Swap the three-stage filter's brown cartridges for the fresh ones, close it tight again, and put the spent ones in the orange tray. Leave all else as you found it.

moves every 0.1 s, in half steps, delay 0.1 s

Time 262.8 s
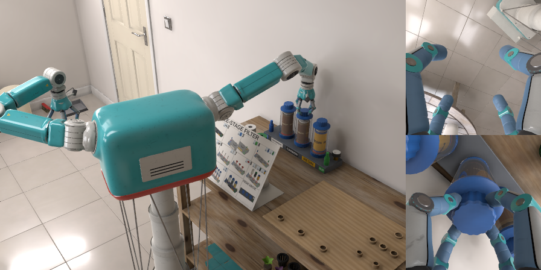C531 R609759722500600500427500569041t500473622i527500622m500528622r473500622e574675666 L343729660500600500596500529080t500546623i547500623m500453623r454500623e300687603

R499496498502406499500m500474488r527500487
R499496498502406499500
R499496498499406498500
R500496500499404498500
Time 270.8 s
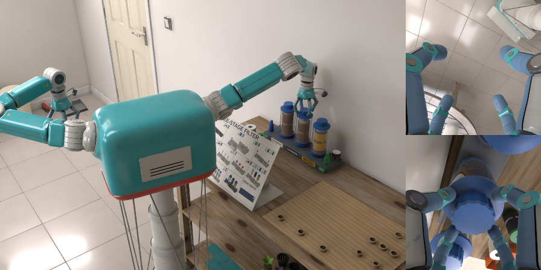C531 R609758722500600500400500498057t500465623i535500623m500535623r464500623e575675665 L343729660500600500596500529080t500546623i547500623m500453623r454500623e300687603

R502496499500604500500
R500498500500604500500
R499500498501602502500
R499498498501602502500
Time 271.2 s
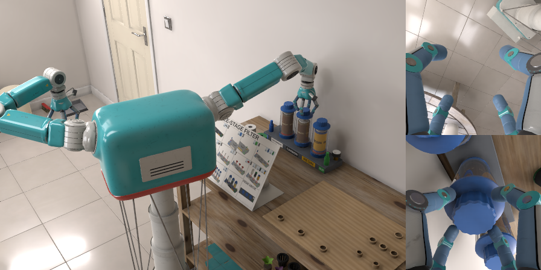C531 R609758722500600500427500569057t500465623i535500623m500535623r464500623e574675665 L343729660500600500596500529080t500546623i547500623m500453623r454500623e300687603

R502496499500604500500
R500496500500580500500t500505500i495500500m500496500r505500500
R500498500500540500500
R500498500500510500500t500505500i495500500m500496500r505500500
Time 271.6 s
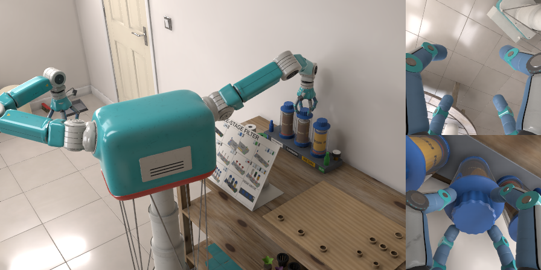C531 R609758722500600500476500597051t500468623i532500623m500533623r467500623e574675666 L343729660500600500596500529080t500546623i547500623m500453623r454500623e300687603

R502498499500496500500t500505500i495500500m500496500r505500500
R500498497500480500500i496500500m500496500r505500500
R500498497500460500500t500501500i499500500m500496500
R500498500500440500500t500507498i490500497m500491498r510500497
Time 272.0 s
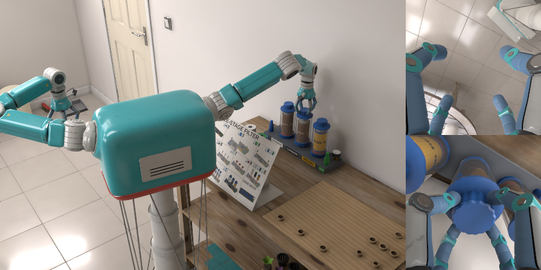C531 R609758722500600500461500592045t500471623i529500623m500530623r471500624e574675665 L343729660500600500596500529080t500546623i547500623m500453623r454500623e300687603

R500498500500422500500t500519492i474500488m500475489r526500488
R500498500500412500500t500527486i464500479m500465480r536500478
R500496500500408500500t500522489i469500484m500470485r531500483
R500496500500408500500t500519491i473500486m500474487r528500486
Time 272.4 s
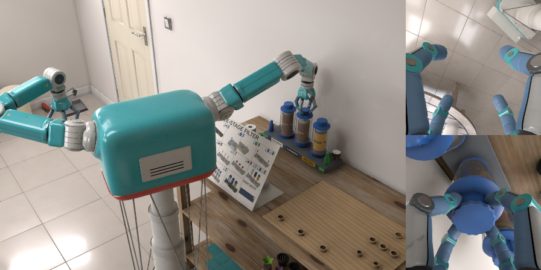C531 R609758722500600500414500551041t500473623i527500622m500528622r473500622e574675666 L343729660500600500596500529080t500546623i547500623m500453623r454500623e300687603

R500496500500410500500t500518492i475500488m500476489r526500488
R499496498500410500500t500517493i475500489r525500489
R499496498500408497500i476500489m500477490r524500489e506504491
R499496498500408497500
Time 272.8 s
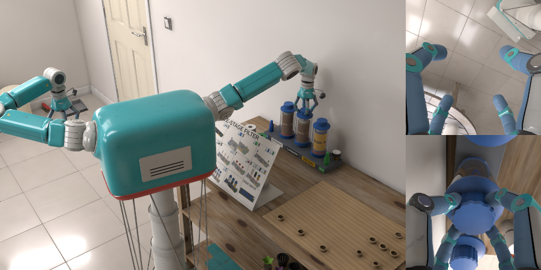C531 R609758722500600500401500485041t500473623i527500622m500528622r473500623e575675665 L343729660500600500596500529080t500546623i547500623m500453623r454500623e300687603

R499496498500408500500t500516493i477500490m500478490r523500489
R500496497500430500500t500508497i488500496m500488496r512500496
R500496497500464500500t500501500i499500500m500499500r501500500
Rt500499500i501500500m500501500r499500500
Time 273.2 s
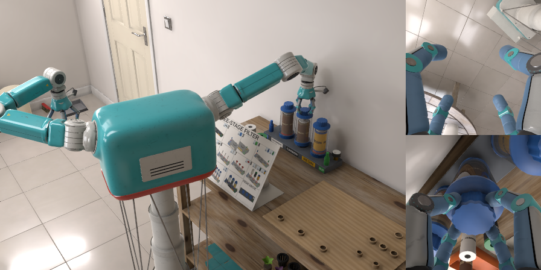C531 R609758722500600500420500440043t500472623i528500623m500528622r472500623e575676664 L343729660500600500596500529080t500546623i547500623m500453623r454500623e300687603

R500498497500504500500t500498500i502500500m500503500r498500500
R500498500500528500500t500497500i503500500m500503500r497500500
R500498500500566500500t500494500i506500500m500506500r494500500
R502498499500592500500m500504500
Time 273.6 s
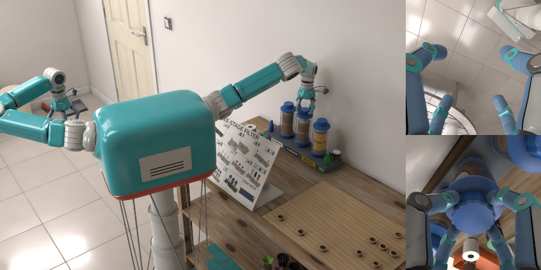C531 R609758722500600500408500460051t500468623i532500623m500532623r468500623e575676665 L343729660500600500596500529080t500546623i547500623m500453623r454500623e300687603

R502498499501600502500m500503500
R499498498501600502500
R499498498500600500500
R500498500500600500500
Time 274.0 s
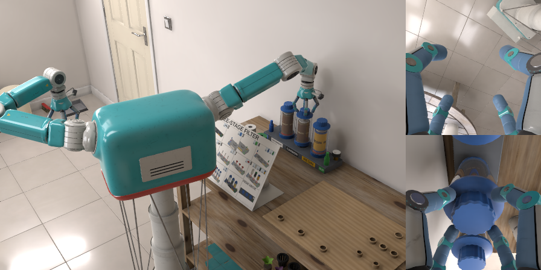C531 R609758722500600500406500534057t500465623i535500623m500535623r464500623e575675665 L343729660500600500596500529080t500546623i547500623m500453623r454500623e300687603

R502498499501602502500
R502498499501600502500
R502496499500600500500
R500496500500578500500t500505500i495500500m500496500r505500500
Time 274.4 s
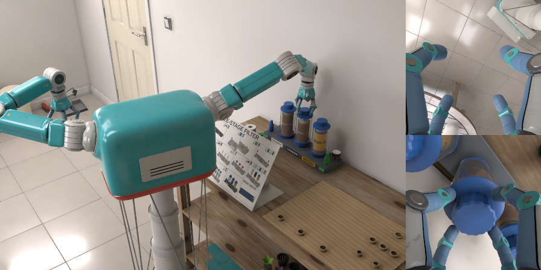C531 R609758722500600500455500589057t500465623i535500623m500535623r464500623e574675665 L343729660500600500596500529080t500546623i547500623m500453623r454500623e300687603

R500498500500540500500
R500498500t500505500m500496500r505500500
R502498499500496500500t500505500i495500500m500496500r505500500
R500498497500480500500i496500500m500496500r505500500
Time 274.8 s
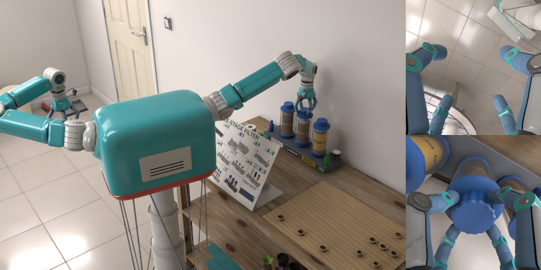C531 R609758722501600500470500595047t500470623i530500623m500531623r470500623e574675665 L343729660500600500596500529080t500546623i547500623m500453623r454500623e300687603

R499498498500460500500t500501500i499500500m500496501
R500498500500436500500t500512495i483500493m500484494r517500493
R500498500500412500500t500523489i469500484m500470485r531500484
R502498499500396500500t500525487i467500482m500468482r533500481
